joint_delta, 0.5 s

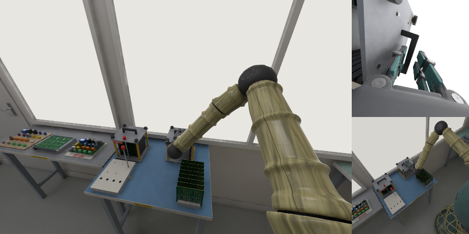R joints 120 23 27 114 23 84 54, 851 -257 1079, 88 -43 -18, 16 -8 98, 28. Torso joints 739. Base. Camera 139 -24 1615, 85 -23 -48, -26 -97 0

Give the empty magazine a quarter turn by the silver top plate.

R492503495470492475495500 B500500500
